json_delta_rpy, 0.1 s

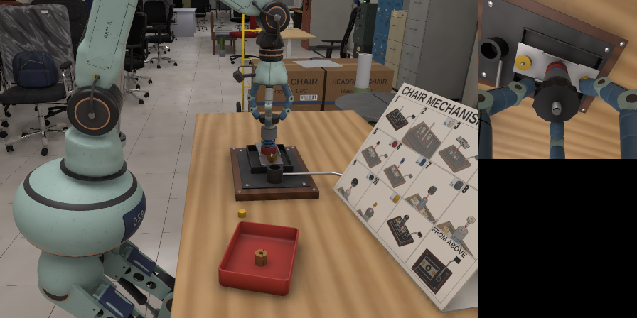R 381 120 992, 0 1 -100, -3 100 1, 58, tips 0 -37 146, 32 18 147, -32 18 146. Base. Camera 454 -907 1304, -14 91 -39, 99 15 0

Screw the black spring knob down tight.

{"arm": {"position": {"x": -0.4, "y": -0.1, "z": 0.2}, "rotation": {"roll": 0.1, "pitch": 0.0, "yaw": 11.8}}}
